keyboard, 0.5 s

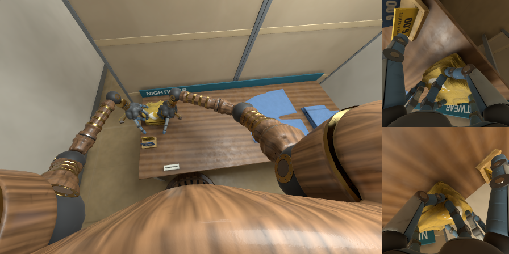R -211 879 522, -41 91 -7, -91 -42 -5, 6, tips 0 -14 177, 134 0 167, 0 11 176, -134 0 168. L -358 878 512, 42 91 -1, -90 42 -11, 1, tips 0 11 175, 119 0 176, -1 -9 174, -119 -2 176. Base. Camera 970, 0 89 45, 100 0 0

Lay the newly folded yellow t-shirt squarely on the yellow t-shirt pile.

R> d6 w1 k1 z22 thumb 0 -6 0 index 6 0 -5 middle 0 5 0 ring -6 0 -5 L> a7 r1 k2 q1 z28 thumb 0 17 7 index 18 0 -14 middle 0 -24 10 ring -17 0 -13
